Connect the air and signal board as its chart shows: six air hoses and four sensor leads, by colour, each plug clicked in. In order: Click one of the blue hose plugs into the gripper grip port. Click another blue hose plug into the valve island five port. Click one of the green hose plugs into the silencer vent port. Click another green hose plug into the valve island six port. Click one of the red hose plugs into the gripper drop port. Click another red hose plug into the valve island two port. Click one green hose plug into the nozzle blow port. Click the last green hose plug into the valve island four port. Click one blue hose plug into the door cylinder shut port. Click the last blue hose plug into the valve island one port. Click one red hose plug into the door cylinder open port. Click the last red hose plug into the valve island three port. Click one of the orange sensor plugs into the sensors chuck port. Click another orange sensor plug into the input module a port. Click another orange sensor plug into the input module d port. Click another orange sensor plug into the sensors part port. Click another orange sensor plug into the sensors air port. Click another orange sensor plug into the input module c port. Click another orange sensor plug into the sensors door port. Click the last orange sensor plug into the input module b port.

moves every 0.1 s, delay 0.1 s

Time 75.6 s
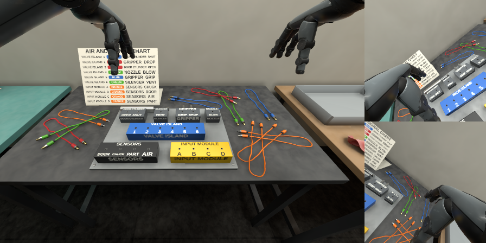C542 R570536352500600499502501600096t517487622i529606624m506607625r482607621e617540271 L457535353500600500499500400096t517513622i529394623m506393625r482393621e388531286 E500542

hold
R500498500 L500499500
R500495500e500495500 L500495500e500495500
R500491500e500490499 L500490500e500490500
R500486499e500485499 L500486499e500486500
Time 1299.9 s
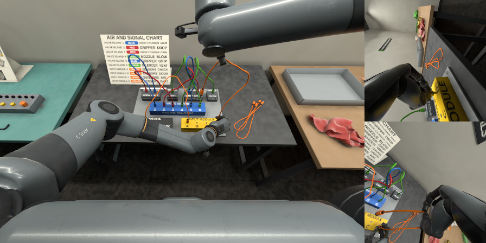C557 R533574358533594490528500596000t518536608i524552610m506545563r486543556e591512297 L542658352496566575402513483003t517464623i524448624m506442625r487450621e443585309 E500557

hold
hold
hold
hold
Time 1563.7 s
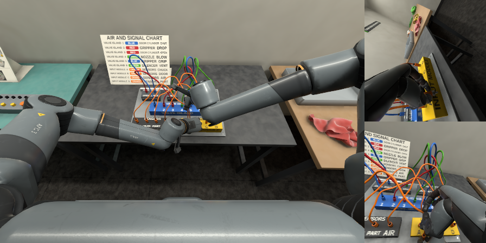C557 R504628355464593503539513591000t517537608i524551609m506545563r486542556e588538307 L509661346489587548403502475008t517467624i524445625m506440625r487445621e414576306 E500557

Lt503474490i499512494m500509497
Lt503476491i499510495
Lt503476489i499509495m500510495
Lt503478490i499510495m500511494
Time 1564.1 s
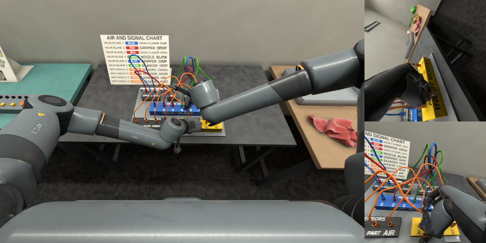C557 R504628355464593503539513591000t517537608i524551609m506545563r486542556e588538307 L509661346489587548403502475002t517462622i524448624m506440626r487449621e414576306 E500557

Lt503478491i499512495m500513494r500501500
Lm500514493
hold
hold
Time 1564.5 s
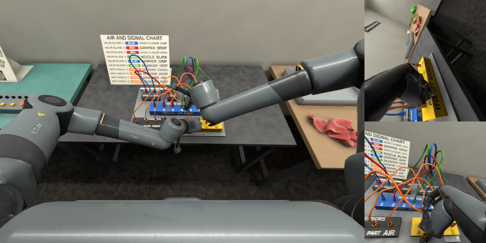C557 R504628355464593503539513591000t517537608i524551609m506545563r486542556e588538307 L509661346489587548403502475001t517461622i524448624m506439626r487449621e414576306 E500557

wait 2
Lt503476489i499514493m500516493
Lt503472487i499516492m500517492
Lt502478491i499513494m500515493
Lt502478490
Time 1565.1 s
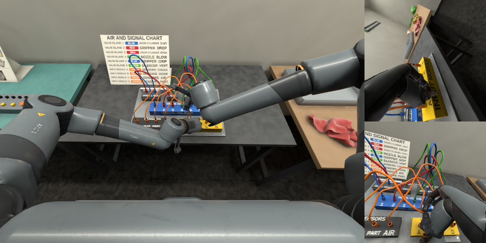C557 R504628355464593503539513591000t517537608i524551609m506545563r486542556e588538308 L509661346489587548403502475000t517461622i524448624m506440626r487450621e413576306 E500557

Lt503474488i499515493m500516492
Lt501486495i499507497m500509496
Lt500499500i500499500m500501500
Lt500501500m500499500r500499500
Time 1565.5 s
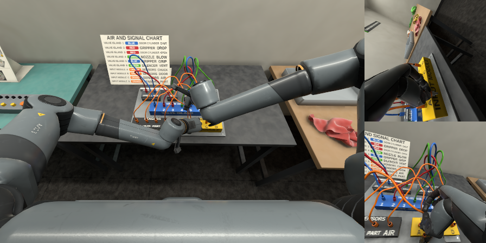C557 R504628355464593503539513591000t517537608i524551609m506545563r486542556e588538308 L509661346489587548403502475001t517461623i524448624m506439626r487450621e414576306 E500557

Lt500501500i500498500m500498500r500498500
Lt500501499i500497500m500498499r500497500
Lt500502499i500496500m500498499r500496500
Lt500509500i501487501m500494499r499487500
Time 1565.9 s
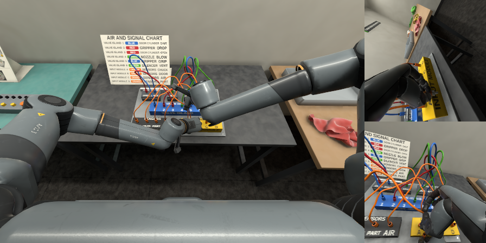C557 R504628355464593503539513591000t517537608i524551609m506545563r486542556e588538307 L509661346489587548403502475005t517463622i524446624m506437626r487447621e413576306 E500557

Lt500511501i501485501m500496499r499490499
Lt500510501i501490500m500498499r499491500
Lt500503501i500497500m500501499r500495500
hold
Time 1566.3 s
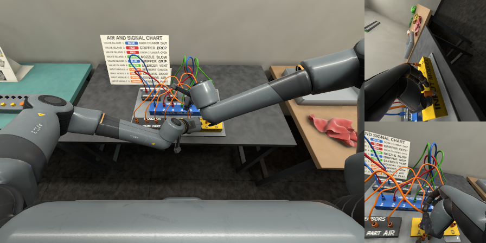C557 R504628355464593503539513591000t517537608i524551609m506545563r486542556e588538307 L509661346489587548403502475024t517474623i525433624m506433625r486436620e414576306 E500557

Lm500501500
L500499500
L499497502e500495503
L499497503
hold
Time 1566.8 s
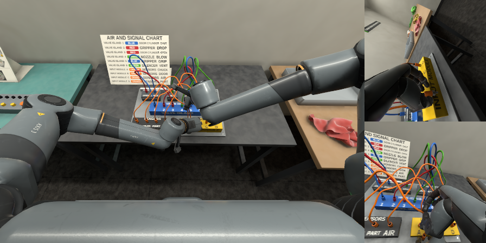C557 R504628355464593503539513591000t517537608i524551609m506545563r486542556e588538307 L509660347489587548403502475023t517473624i525434624m506434625r486434621e414575306 E500557

hold
hold
hold
Lt499495500i500504500m500505500r500504500
hold
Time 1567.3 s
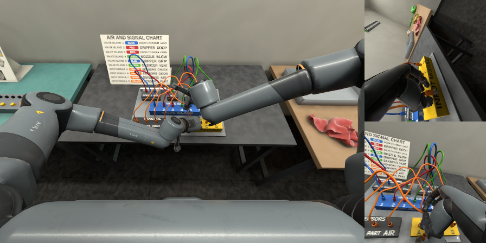C557 R504628355464593503539513591000t517537607i524551609m506545563r486542556e588538307 L509660347489587548403502475022t517473624i525434624m506434625r486434621e414574307 E500557

Lt500495500i500504500m500505500r500504500
Lt500495500i500504500m500505500r500505500
Lt500495500i500504500m500505500
Li500504500m500505500r500505500
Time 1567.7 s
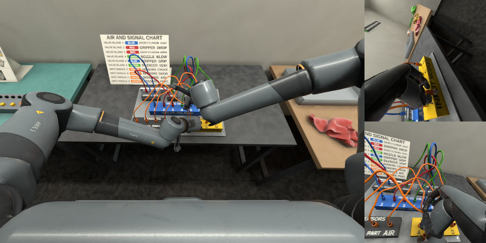C557 R504628355464593503539513591000t517537607i524551609m506545563r486542556e588538307 L509660347489587548403502475010t517467624i525439624m506440625r486439621e414575307 E500557

Lt500500499i500504500m500501500r500505500
Lt500500499i500505500r500505500
Li500503500r500505500
Lt502484496i500506498m500506498
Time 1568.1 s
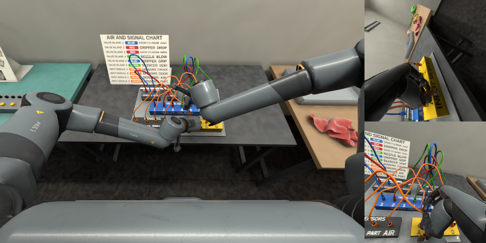C557 R504628355464593503539513591000t517537608i524551609m506545563r486542556e588538307 L509660347489587548403502475008t517467623i524443625m506442625r487445621e414575307 E500557

Lt503473490i499511495m500509496
Lt502480493i499508496m500507497
Lt502479492i499511495m500508496r500501500
Lt503476490i499513495m500509496
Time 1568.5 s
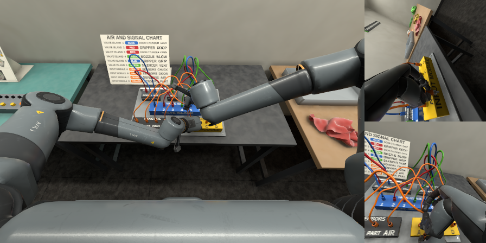C557 R504628355464593503539513591000t517537608i524551609m506545563r486542556e588538307 L509660347489587548403502475004t517463623i524443624m506442625r487448621e414575307 E500557

Lt504474489i499514494m500510495
hold
hold
hold
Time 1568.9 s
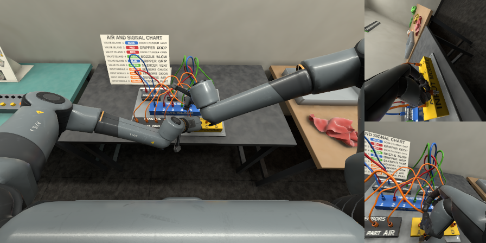C557 R504628355464593503539513591000t517537608i524551609m506545563r486542556e588538307 L509660347489587548403502475003t516462623i524444624m506442625r487449621e414574307 E500557

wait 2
Lt504471486i499516493m500512494
Lt505468484i499517492m500513494
Lt506465481i498519491m500514493
hold
Lr500501500
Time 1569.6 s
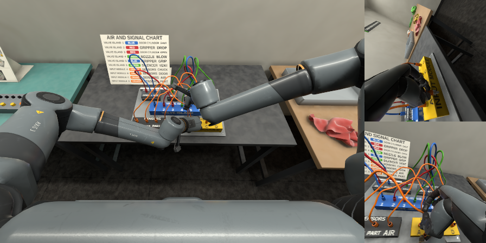C557 R504628355464593503539513591000t517537608i524551609m506545563r486542556e588538307 L509660347489587548403502475002t516461623i524444624m506441626r487449621e414574307 E500557

Lt505469484i499517492m500513494r500499500
Lt503485494i500507497m500505497r499493501
Lt501504500i501495500m500496499r499492500
Lt501511501i501490501m500493499r499488500
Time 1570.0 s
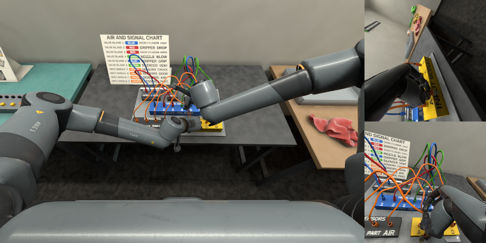C557 R504628355464593503539513591000t517537608i524551609m506545563r486542556e588538307 L509660347489587548403502475002t516461623i524444624m506441626r487447621e414574307 E500557

L500500500t500513501i501490501m500493499
Lt500511501r499493500
Lt500504500i500498500m500499500
Li500501500
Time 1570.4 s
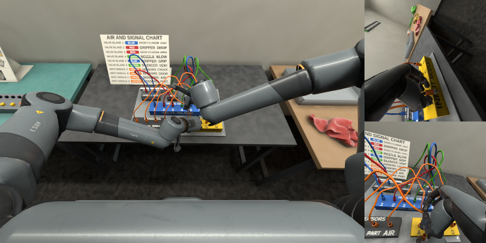C557 R504628355464593503539513591000t517537608i524551609m506545563r486542556e588538307 L509660347489587548403502475023t517473623i525433625m506434625r486436621e414574307 E500557

Lt500498500
hold
L500501500
L500503499
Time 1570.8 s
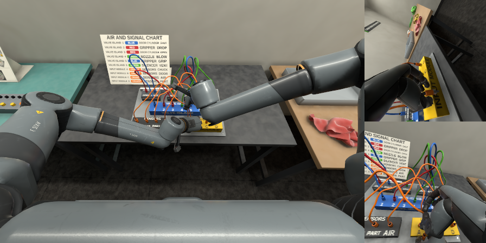C557 R504628355464593503539513591000t517537607i524551609m506545563r486542556e588538307 L509660347489587548403502475022t517473623i525434625m506434625r486434621e414574307 E500557

L500504499
hold
hold
hold
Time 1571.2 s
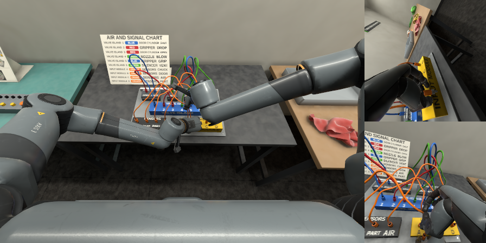C557 R504628355464593503539513591000t517537607i524551609m506545563r486542556e588538307 L509661347489587548403502475021t517472623i525434625m506434625r486434621e414575306 E500557

Lt500496500i499506500m500505500r500505500
hold
Lt500496500i499506500m500505500r500505500
Lt500496500i499506500m500505500r500505500
Lt500496500i499506500m500505500r500505500
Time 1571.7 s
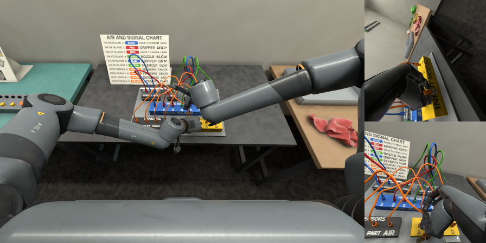C557 R504628355464593503539513591000t517537607i524551609m506545563r486542556e588538307 L509661347489587548403502475013t517469623i525440625m506439625r486439621e414575306 E500557

Lt500496500i499507500m500506500r500505500
Lt500494498i500505498m500502499r501507500
L500500500t502479492i499512494m500506496
Lt504466484i499518491m500509495
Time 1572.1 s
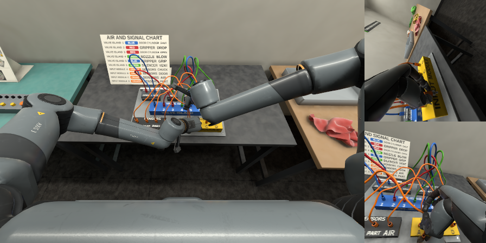C557 R504628355464593503539513591000t517537608i524551609m506545563r486542556e588538307 L509661347489587548403502475008t517468624i524445626m506442626r487445621e414575306 E500557

Lt504471487i499515493
Lt504475490i499514494r500501500
Lm500511495
hold
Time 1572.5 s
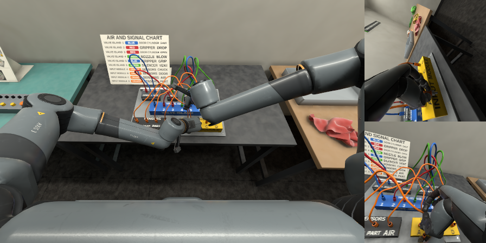C557 R504628355464593503539513591000t517537607i524551609m506545563r486542556e589538307 L509661347489587548403502475005t516464623i524445624m506440625r487448621e414575306 E500557

hold
hold
hold
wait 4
R499494502499501500500 L500491500501500500500
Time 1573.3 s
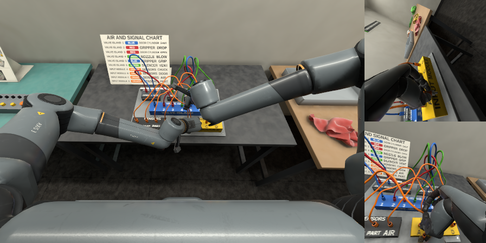C557 R504628355464593503539513591000t517537607i524551609m506545563r486542556e588538307 L509661347489587548403502475005t516464623i524445624m506441625r487449621e414575306 E500557

R499489505499503500500 L501483499502501499500
R500489508499503501500 L502482499505501498500
R500492510499503501500 L502486500509501498500
R502495511499504500500 L503489501513502498500i499511495m500512494e495510493
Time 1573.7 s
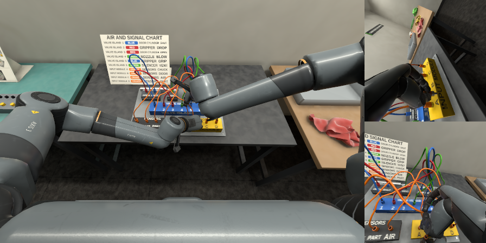C557 R504624357463593503543515589000t517537607i524551609m506545563r486542556e588536307 L509655346491585553403505476003t516464623i524447624m506440625r487449621e412574306 E500557

R503498513499504500500 L505492502515502497500t505473488i499513494m500513493e497515491
R504502515499503500500 L506496504515502496500t506470485i499515493m500514492e499518490
R506505515499503501500 L507499505514502497500t506467483i499517492m500515492
R507510515500504501500 L508504506510502498500
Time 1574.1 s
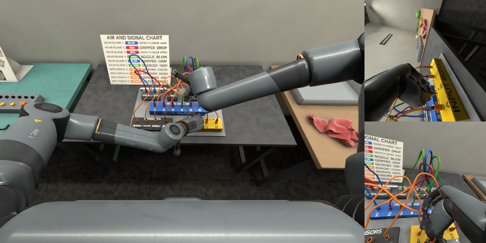C557 R505624363463593503547516587000t517537607i524551609m506545563r486542556e587536308 L512652349497572570403514481002t517463623i524447624m506441625r487449621e410580303 E500557

R508514515500504500500 L510508506506501498500t505467483i499518491m500517492r500501500
R506515510e496507503 L508511505
R504514505e497504502 L505512504
R502511502e499505501 L502511502
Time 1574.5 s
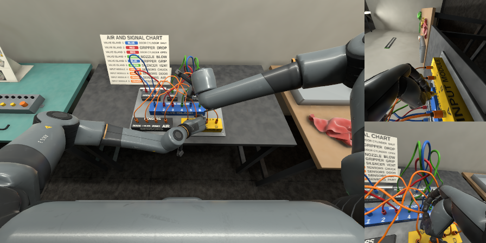C557 R508630368462593504551517585000t517537608i524551609m506545563r486542556e586539309 L515655351499566575403517483001t517462622i524448624m506440625r487450621e413586301 E500557

R501508500 L500508499
hold
L500501500
hold
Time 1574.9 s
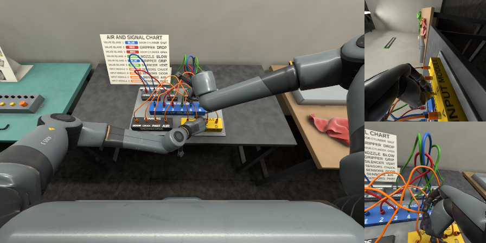C557 R508632369463593504551517585000t517537608i524551609m506545563r486542556e585541309 L515657351499566575403518483001t517462622i524448624m506440625r487450621e415588300 E500557

Lt505468484i499518492m500518491r500501500
hold
L499501501499501500500
L499501502494501499500
L499499503489501497500t505471484i498519490m500510496r500498500
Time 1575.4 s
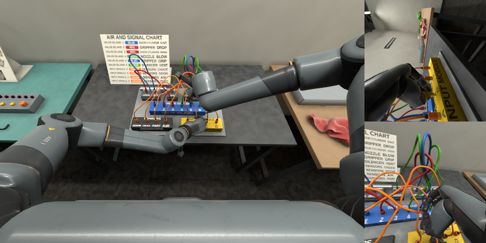C557 R509632369463593504551517585000t517537608i524551609m506545563r486542556e585541310 L515658351500566575403517484000t517457621i524450624m506446623r487451621e415588300 E500557

L499499502490501497500r500502500
L500500500494501498500i498520490
L500500500497501499500i498521490m500507497
hold
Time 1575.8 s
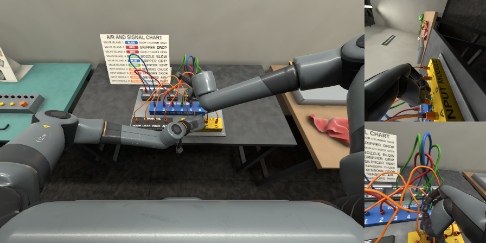C557 R509632369463593504551517585000t517537608i524551609m506545563r486542556e585541309 L515658352503575566403519483000t516455620i524449624m506449622r487451621e413585301 E500557

Li498521489
Lt506472485i498521489m500508496
hold
Li498521489
Lt506471484
L500498497t506472484i498521489
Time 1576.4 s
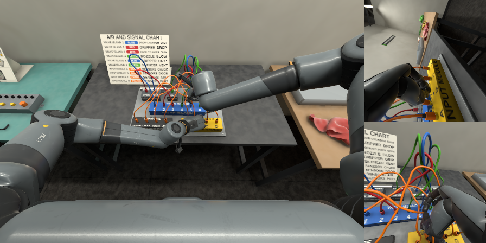C557 R509632369463593504551517585000t517537608i524551609m506545563r486542556e585541309 L515658352504576565403519483000t515455621i524450624m506449623r487453621e413585301 E500557

L501490484501499502500t504484492i499511495m500501499r499494500
R500498500 L502483471502498504500t502504500i501494500m500491501r499488500
R500490498500499500500 L499483464501498506500t502518503i501485501m500485502r499483501e498489505
R499482496 L495487462501497506500t501518503i501486501m500487501r499489500e498492503
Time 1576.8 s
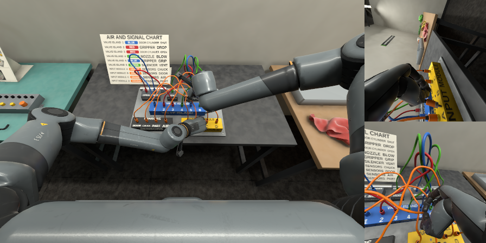C557 R509632369463593504551517585000t517537608i524551609m506545563r486542556e585540309 L516654345501575566403517482000t516455621i524448625m506447623r487448621e412583302 E500557

R499481493501498500500 L491491464501497506500i501489500m500491501r499491500e497497500
R499483489501498499500 L489496467501497506500m500496500e497502498
R498481485501498499500 L490499474501497505500e498504497
R497478481500497500500 L492500482501498503500t500501500i500499500e499503497
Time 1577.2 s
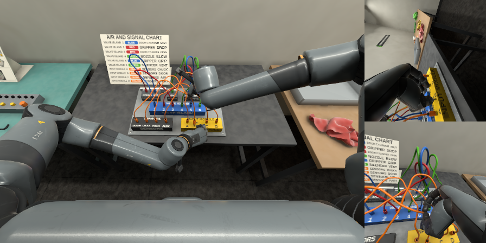C557 R508624366463593504549516586000t517537607i524551609m506545563r486542556e588536307 L512650330491574567403508479022t517473624i525434625m506434625r486434621e411581302 E500557

R497480475500496500500 L496501490e499502498
R498485472501496499500 L499500497500500501500
R498492470501497499500
R497498470500497500500
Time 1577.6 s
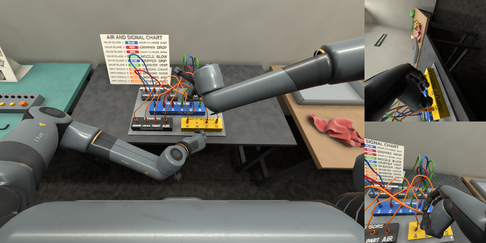C557 R507616356463593504544514589000t517537607i524551609m506545563r486542556e592531304 L509650325488573567403505477024t517473624i525433625m506433624r486433621e410582301 E500557

R498505473500498500500e503501498
R498509477500498499500
R498512482500498499500
R499513487
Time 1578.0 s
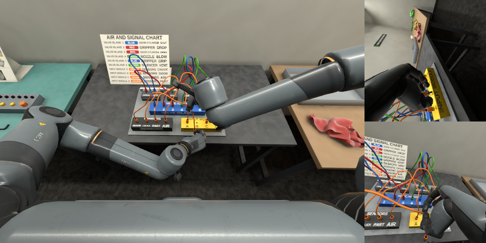C557 R506617344464593503541513590000t517537607i524551609m506545563r486542556e593531303 L509650325488573567403505477024t517473624i525433625m506433624r486433621e410582301 E500557

R500514493500499500500
R500513499
R500512504
R500510508
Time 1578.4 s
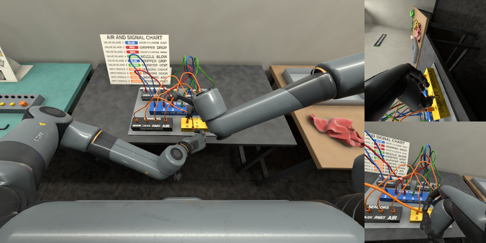C557 R506623341464593503540513591000t517537607i524551609m506545563r486542556e593536304 L509650325488573567403505477024t517473624i525433625m506433624r486433621e410582301 E500557

R500508511
R500505513e495500503
R500502514
R501500513 L500500501
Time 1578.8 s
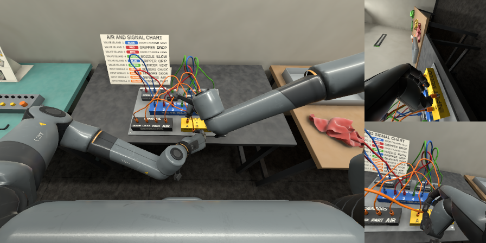C557 R506627345464593503540513591000t517537607i524551609m506545563r486542556e592537305 L509650325488573567403505477024t517473624i525433625m506433624r486433621e410582301 E500557

R500501510 L500499508
R500501508 L501497514
R500500506 L501496517
R500499505 L500496516
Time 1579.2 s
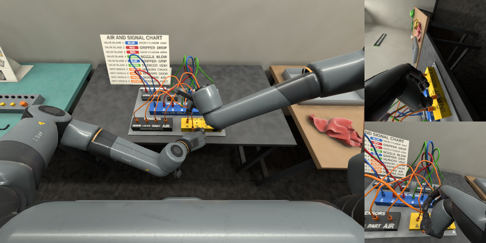C557 R506628350464593503540513591000t517537607i524551609m506545563r486542556e591538306 L510650328488573567403505477024t517473624i525433625m506433624r486433621e410581302 E500557

L499497513
R500500500 L500498510
L500499505
L500499501
